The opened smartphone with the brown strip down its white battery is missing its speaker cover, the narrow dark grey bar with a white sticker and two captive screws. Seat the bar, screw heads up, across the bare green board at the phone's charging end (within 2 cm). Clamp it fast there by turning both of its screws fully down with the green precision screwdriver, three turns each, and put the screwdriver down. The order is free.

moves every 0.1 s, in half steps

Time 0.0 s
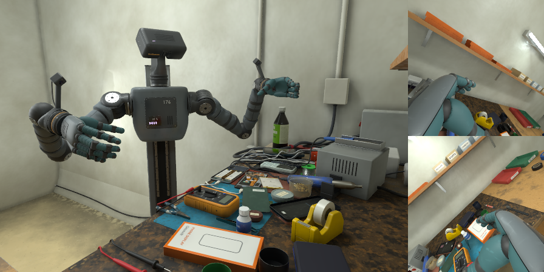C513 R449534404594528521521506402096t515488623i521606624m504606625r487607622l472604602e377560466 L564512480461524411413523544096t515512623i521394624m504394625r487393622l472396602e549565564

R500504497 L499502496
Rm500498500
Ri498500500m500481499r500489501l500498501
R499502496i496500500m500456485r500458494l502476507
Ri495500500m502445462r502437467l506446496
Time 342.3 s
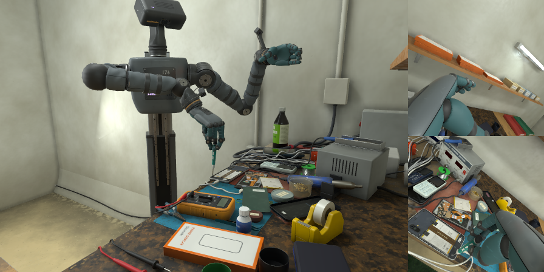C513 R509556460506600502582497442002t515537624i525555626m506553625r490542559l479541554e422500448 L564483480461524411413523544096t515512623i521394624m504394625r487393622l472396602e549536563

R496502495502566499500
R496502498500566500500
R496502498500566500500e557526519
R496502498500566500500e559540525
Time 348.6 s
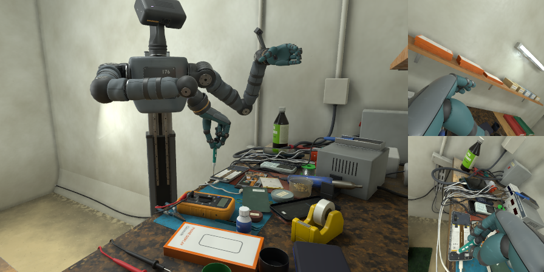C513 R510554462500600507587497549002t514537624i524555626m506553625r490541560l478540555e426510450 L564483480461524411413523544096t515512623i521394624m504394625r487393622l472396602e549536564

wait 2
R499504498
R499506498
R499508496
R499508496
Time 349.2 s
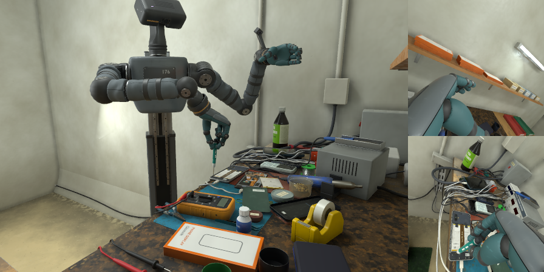C513 R510555462500600507587497549002t514537624i524555626m506553625r490541560l478540555e426510450 L564483480461524411413523544096t515512623i521394624m504394625r487393622l472396602e549536564

R500508497
hold
hold
hold
R498504494500526500500e476482491
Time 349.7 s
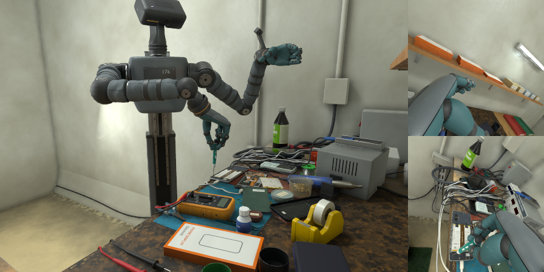C513 R510556462500600507587497549002t514537624i524555626m506553625r490541560l478540555e426510450 L564483480461524411413523544096t515512623i521394624m504394625r487393622l472396602e549536564

R498504494500554500500
R496502495500566500500
R496502495500566500500t500506499
R496504495500566500500t500506498
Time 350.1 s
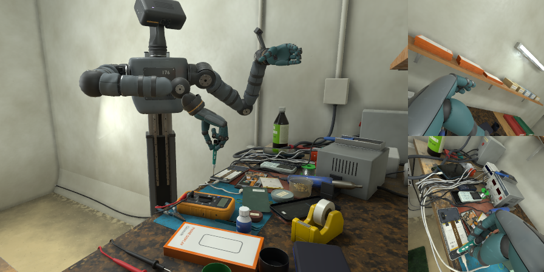C513 R510556461502600505600497507002t514537624i524555626m506553625r490541560l478540555e419504448 L564483480461524411413523544096t515512623i521394624m504394625r487393622l472396602e549536563

R496504495500566500500r499501499l500501499
R499504496502566499500t500506498
R499502496502568499500
R498502494502568499500
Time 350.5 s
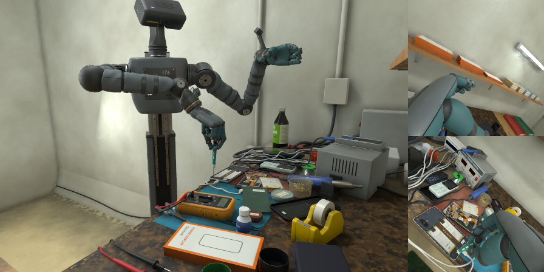C513 R509556461505600503591497458002t514537624i524555626m506553625r490542559l478541554e420502448 L564483480461524411413523544096t515512623i521394624m504394625r487393622l472396602e549536563

R498502494500566500500
R498502497500566500500
R496502498500566500500
R496504498500566500500e555524519
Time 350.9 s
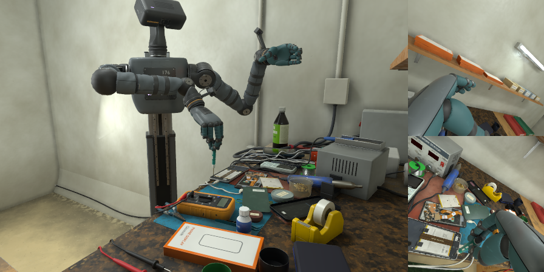C513 R509556460506600500560497420002t514537624i524555626m506553625r490542559l478541554e429504450 L564483480461524411413523544096t515512623i521394624m504394625r487393622l472396602e549536563

R496504498500566500500
R496502498500566500500
R496502498500562500500e559502528
R497502500500538500500t500505499
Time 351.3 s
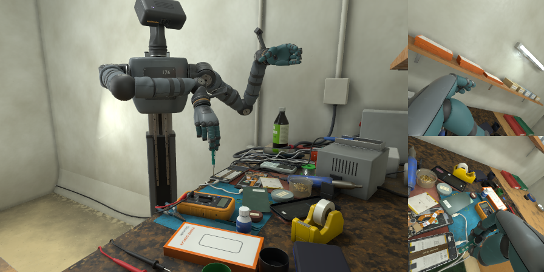C513 R508556461506600497515496401002t514537624i524555626m506553625r490542559l478541554e441508455 L564483480461524411413523544096t515512623i521394624m504394625r487393622l472396602e549536563

Rm501499500
Rl501499501
Rr500499501
R499502496t501504498m500498499
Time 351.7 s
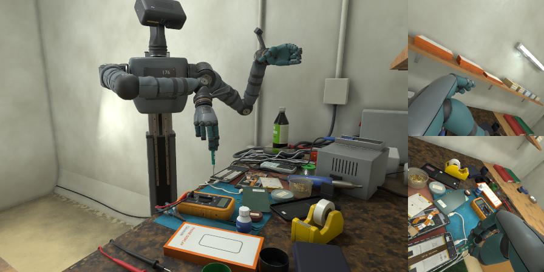C513 R508556461506600497510496401003t514537625i524555626m507554625r490542560l479540554e442508456 L564483480461524411413523544096t515512623i521394624m504394625r487393622l472396602e549536564

R499494496
R500488497501494502500
R500490497501464502500
R501498494502430499500
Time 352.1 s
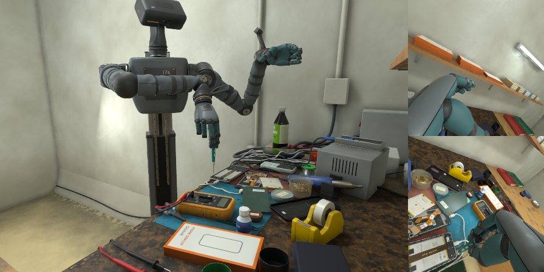C513 R508553461505600498521497402003t515537624i524555626m506553625r490541560l479540555e439506454 L564483480461524411413523544096t515512623i521394624m504394625r487393622l472396602e549536564

R501502494502416499500e429484469
R502502496500412500500t501506499
R504502499500412500500
R503502500502412499500i499495498r500501499l500501499
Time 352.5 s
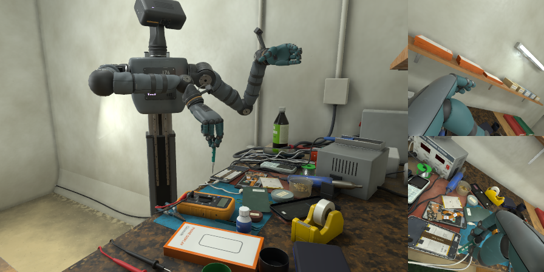C513 R509553460505600502576497435003t515537624i524555626m506553625r490541560l479540555e424504449 L564483480461524411413523544096t515512623i521394624m504394625r487393622l472396602e549536563

R502504499502418499500e458488492
R502504499500422500500t500506498e479478496
R503502498500424500500
R503500498502428499500
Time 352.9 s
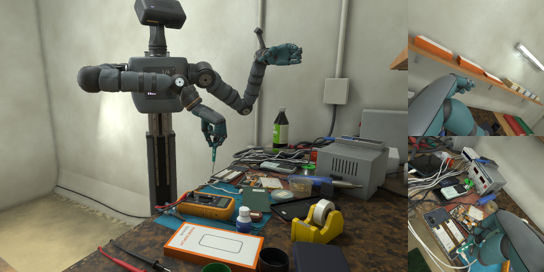C513 R509553461503600505599498489002t515537624i525555626m506553625r490542560l478541554e418502448 L564483480461524411413523544096t515512623i521394624m504394625r487393622l472396602e549535564

R502502499502428499500
R501504502500426500500
R501504502499426498500
R501504502500450497500
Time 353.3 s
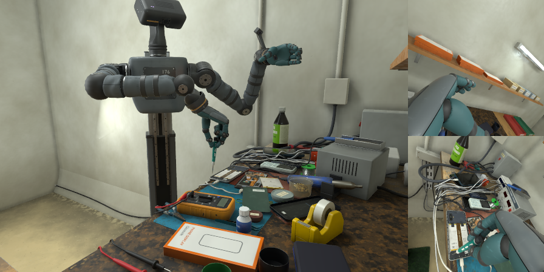C513 R510553461500600506591497542002t515537624i525555626m506553625r490542560l478541554e424508449 L564483480461524411413523544096t515512623i521394624m504394625r487393622l472396602e549536564

hold
R498502497t500505499i498496499
Ri498497499
hold
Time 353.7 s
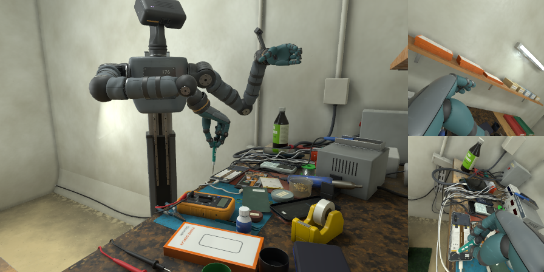C513 R510553462500600507587496549003t515537624i524555626m506553625r490542560l478541554e425509450 L564483480461524411413523544096t515512623i521394624m504394625r487393622l472396602e549536564

Rl501500501
R500504497m500499500r500499501
R502508493
R502508493
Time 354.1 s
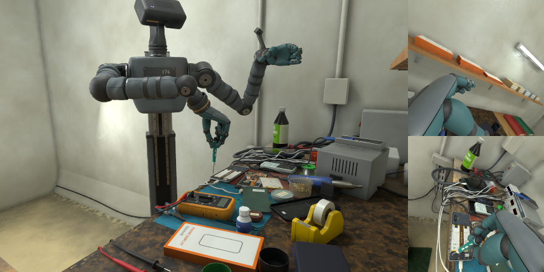C513 R510554462500600507587497549003t515537624i524556626m506553625r490541560l479541555e426509450 L564483480461524411413523544096t515512623i521394624m504394625r487393622l472396602e549536564

R501506494
hold
hold
R501502494
hold
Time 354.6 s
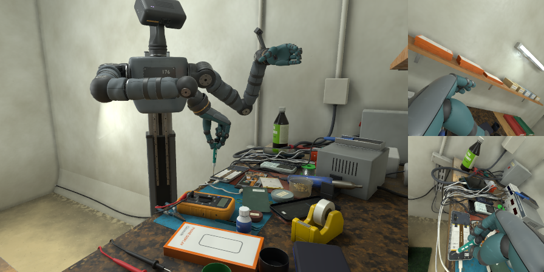C513 R510555461500600507587497549003t515537624i524556626m506553625r490541561l479541555e426509450 L564483480461524411413523544096t515512623i521394624m504394625r487393622l472396602e549536564

R502504496
R500508497
hold
R499508496
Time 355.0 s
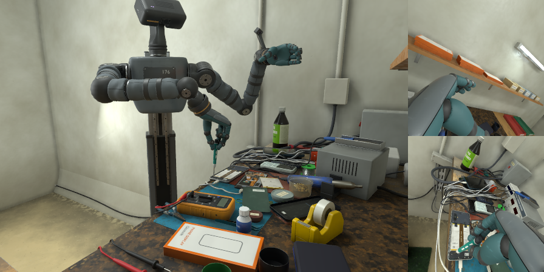C513 R510555461500600507587497549003t515537624i524556626m506553625r490541561l479541555e426510450 L564483480461524411413523544096t515512623i521394624m504394625r487393622l472396602e549536564

hold
hold
hold
R498504497500528500500
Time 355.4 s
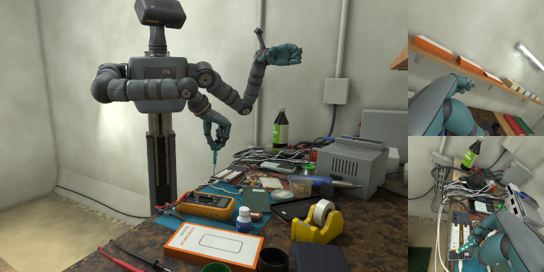C513 R511556461500600507588497547003t515537624i524556626m506553625r490541561l479541555e426510450 L564483480461524411413523544096t515512623i521394624m504394625r487393622l472396602e549536564

R496504495500554500500e462470486
R492504493500564500500
R495504494500566500500t499505498m500498499
R496504495500566500500
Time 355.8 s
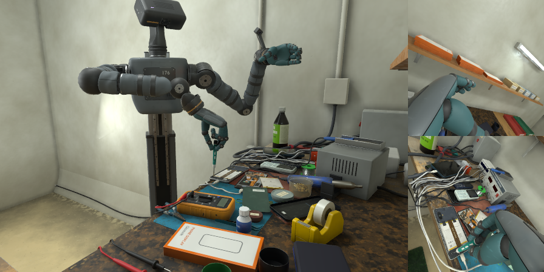C513 R510556460503600505600497501003t514537624i524556626m506553625r490541561l479541555e419503448 L564483480461524411413523544096t515512623i521394624m504394625r487393622l472396602e549536563

R495504496503566500500t499506498i499495499r500501499l500500499
R495504496503568500500
R495504494500568500500
R498502494500568500500t502506498i499496498r500500499
